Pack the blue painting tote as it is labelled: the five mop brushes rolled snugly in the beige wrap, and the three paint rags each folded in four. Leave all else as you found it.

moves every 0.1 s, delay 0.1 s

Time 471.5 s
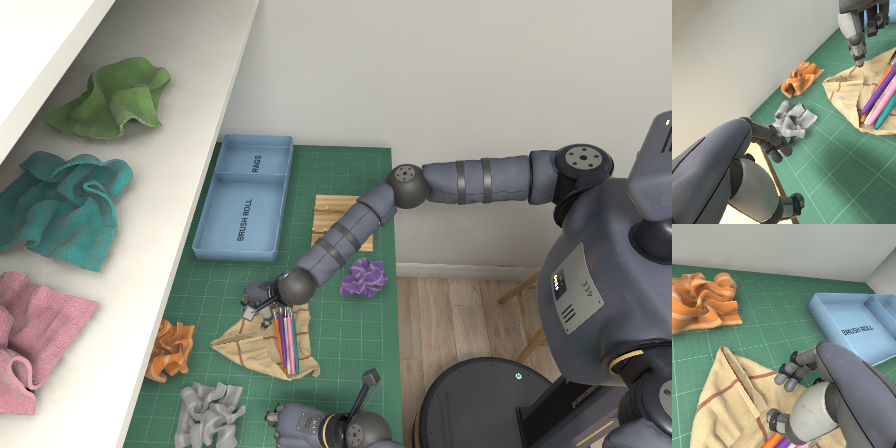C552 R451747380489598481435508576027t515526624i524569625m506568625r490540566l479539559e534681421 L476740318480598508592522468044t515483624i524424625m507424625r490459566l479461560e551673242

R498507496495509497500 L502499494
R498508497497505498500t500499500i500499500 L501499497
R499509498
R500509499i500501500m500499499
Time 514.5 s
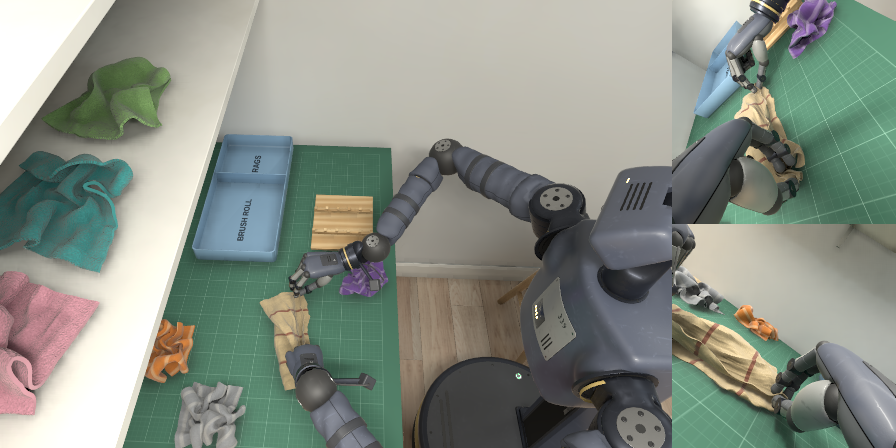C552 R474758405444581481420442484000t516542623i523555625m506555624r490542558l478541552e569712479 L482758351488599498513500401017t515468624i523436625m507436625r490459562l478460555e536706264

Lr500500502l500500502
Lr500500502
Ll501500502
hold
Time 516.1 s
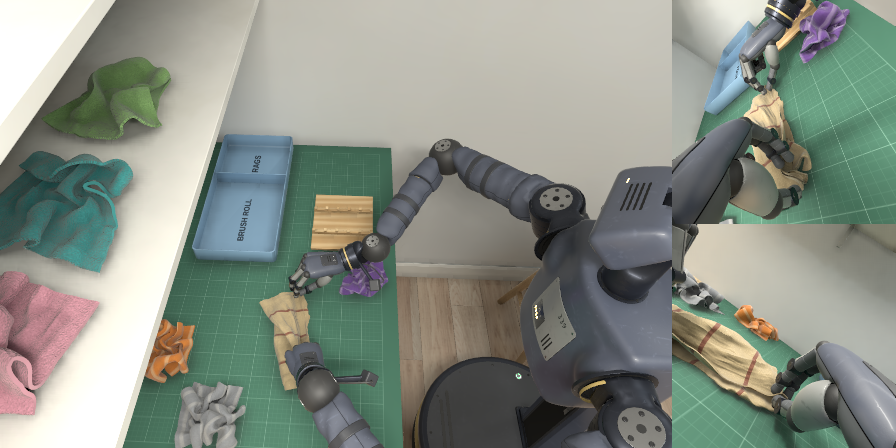C552 R474758405444581481420442484000t516542623i523555625m506555624r490542558l478541552e569712479 L482753351489599501518503402027t515474625i523432625m507432625r490459567l478461559e537704262

L500494504504490500500
L498493506505486500500i500499500m500499500
L498493506505485499500
L498493506505485499500t500501500
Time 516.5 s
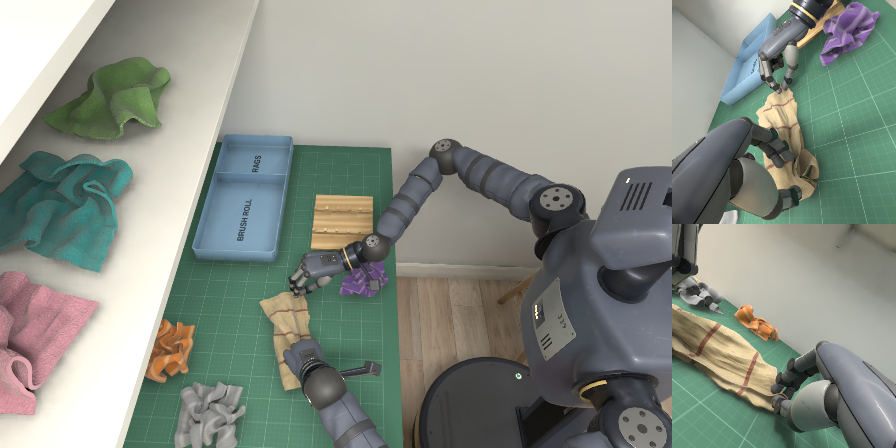C552 R474758405444581481420442484000t516542623i523555625m506555624r490542558l478541552e569712479 L482750352489599505534509406028t515475625i523431625m507431625r490459567l478461559e537703261

L499493507505485500500
L498494507505485500500
L497498507505484501500
L497501508505483501500
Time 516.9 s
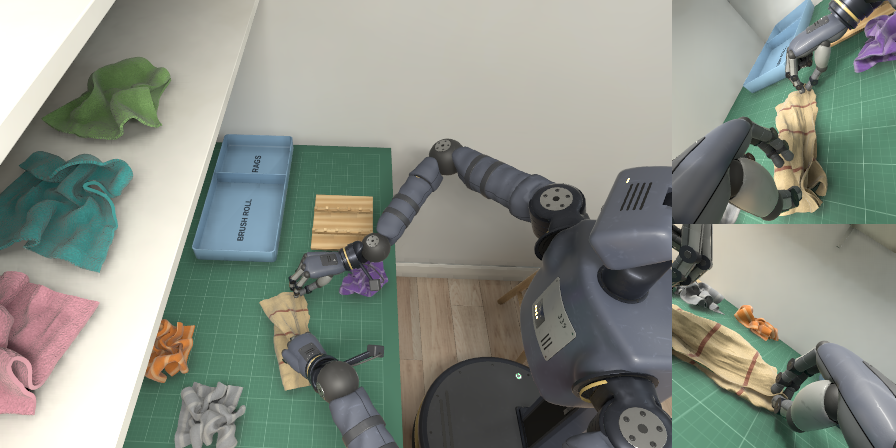C552 R474758405444581481420442484000t516542623i523555625m506555624r490542558l478541552e569712479 L481748355488599510554515417029t515476625i524431625m507431625r490459567l478461559e537702260

L498502509505483501500
L498502509505484502500
L498502508505484502500
L497501506504486501500e498507507
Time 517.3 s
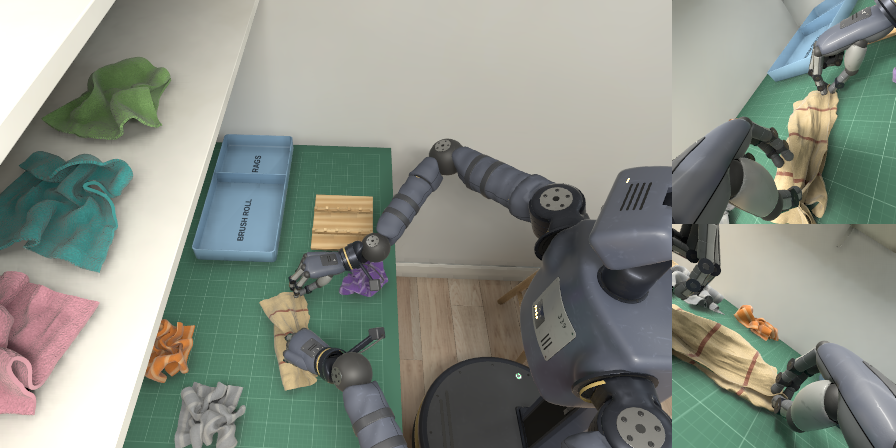C552 R474758405444581481420442484000t516542623i523555625m506555624r490542558l478541552e569712479 L479749359483598513572522434029t515476625i524431625m507431625r490459567l478461559e537706262

hold
hold
L500500500
R500500499
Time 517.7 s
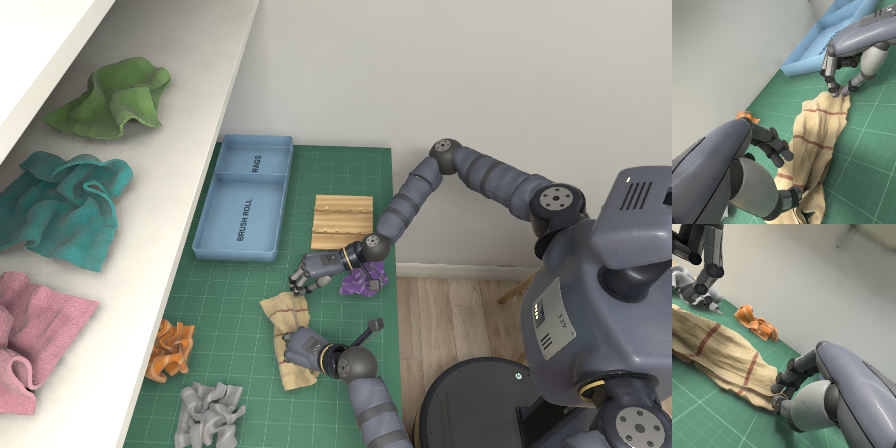C552 R474758405444581481420442484000t516542623i523555625m506555624r490542558l478541552e569712479 L479749361481597514578524442029t515476625i524431625m507431625r490459567l478461559e536708264

hold
hold
hold
hold
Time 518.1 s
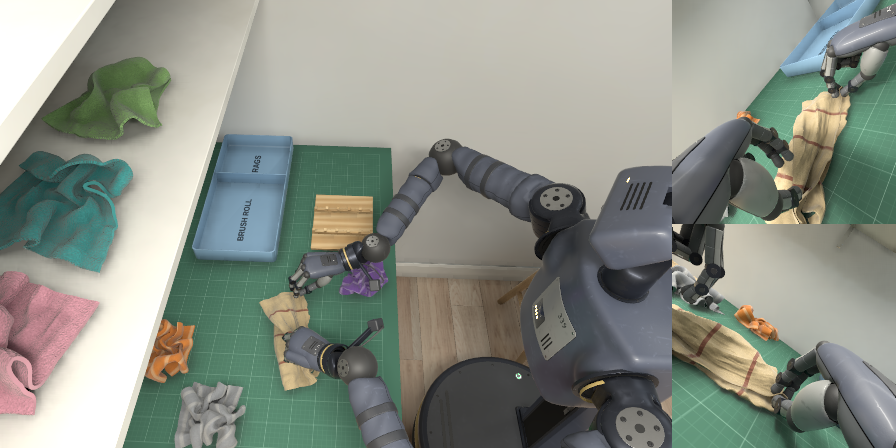C552 R474758405444581481420442484000t516542623i523555625m506555624r490542558l478541552e569712478 L479749361481597514578524442029t515476625i524431625m507431625r490459567l478461559e536708264

hold
hold
hold
L502502499500496499500t500499500i500501500m500501500
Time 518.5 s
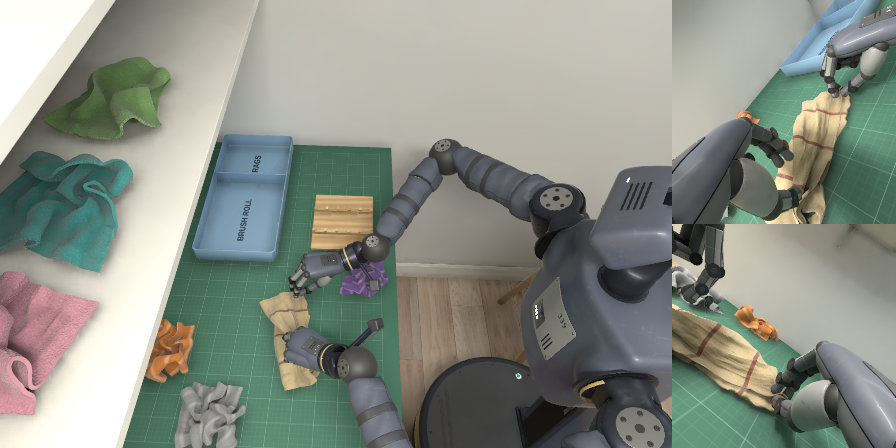C552 R474758405444581481420442484000t516542623i523555625m506555624r490542558l478541552e569712478 L479749361481597514578524442029t515476625i524431625m507431625r490459567l478461559e536708264

L504504497499493498500t500498500i501500500
L505505497498492497500t500494499i500502500m500502500r500500499
L505505496498492497500t500498500i500502500m500502500
L504505496498492497500t500495499m500502499
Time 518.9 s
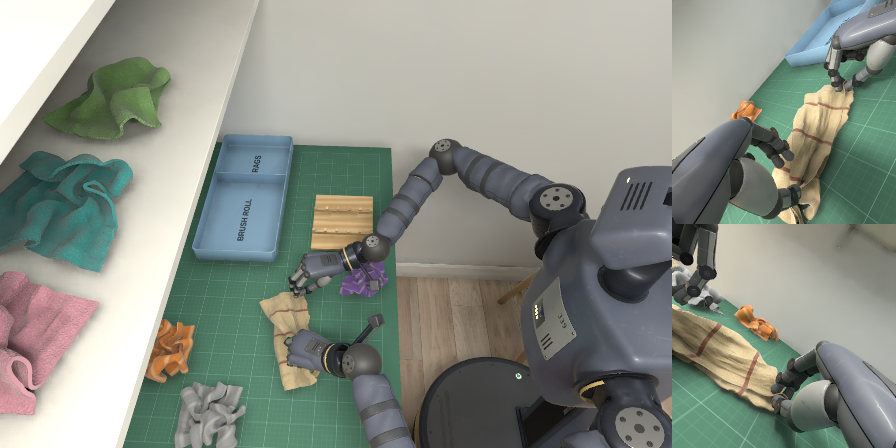C552 R474758405444581481420442484000t516542623i523555625m506555624r490542558l478541552e569712478 L480751359483598511584520449025t515472624i524432625m507432625r490459566l478461559e536709265

L504505497498492497500t500500501i500502500m500502500
L504505497498492497500t500496499m500502499
L504505497498492497500t500501500i500501500m500499500
L503505498m500500501
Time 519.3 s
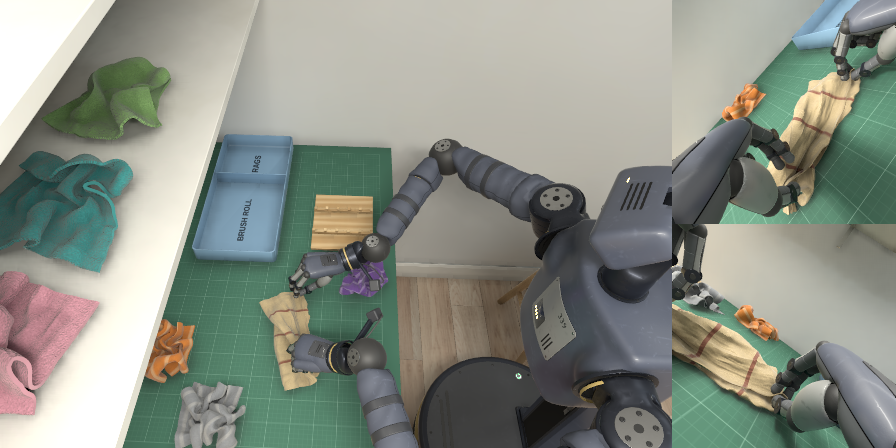C552 R474758405444581481420442484000t516542623i523555625m506555624r490542558l478541552e569712478 L482753358486599506590515459020t515470624i524434625m507435625r490459566l478461559e536710267

L502505499m500500501
L501505500
L501505500
L501506500
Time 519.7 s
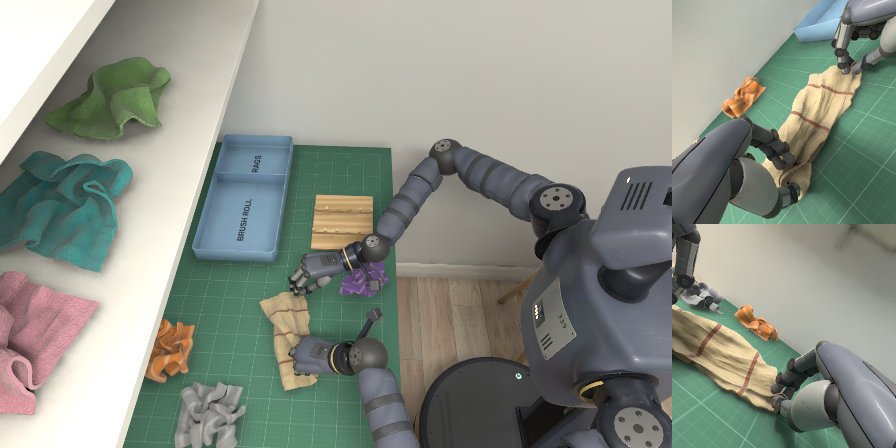C552 R474758405444581481420442484000t516542623i523555625m506555624r490542558l478541552e569712478 L483755357487599505591514462022t515471624i524434625m507434626r490459566l478461559e536711267

L501506500
L500505500
L500504500
hold
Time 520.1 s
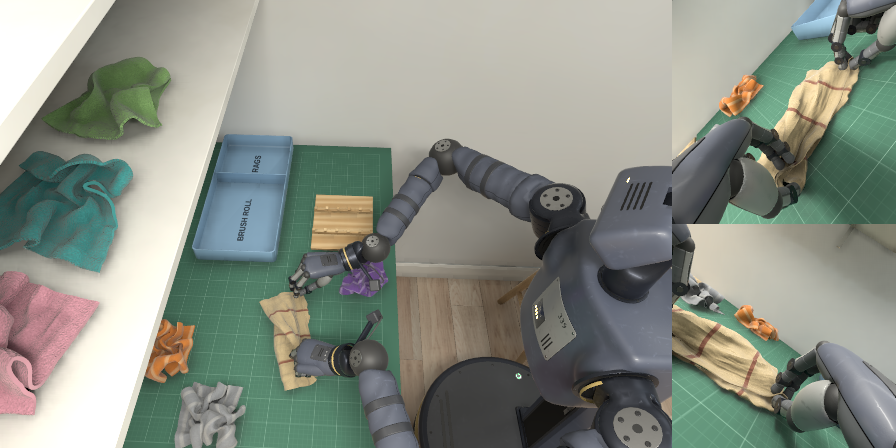C552 R474758405444581481420442484000t516542623i523555625m506555624r490542558l478541552e569712478 L483757357487599505591514462022t515471624i524434625m507435626r490459566l478461559e536712267

L501501500
hold
hold
hold
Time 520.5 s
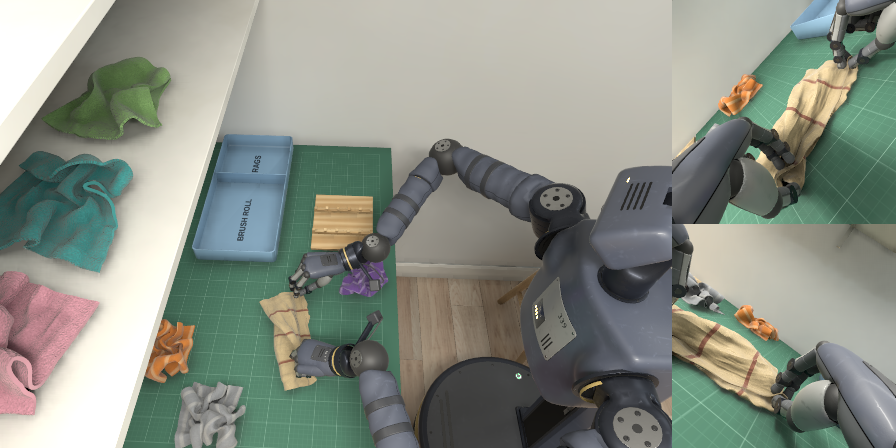C552 R474758405444581481420442484000t516542623i523555625m506555624r490542558l478541552e569712478 L483758357487599505591514462022t515471624i524434625m507435626r490459566l478461559e536713267

hold
hold
hold
hold
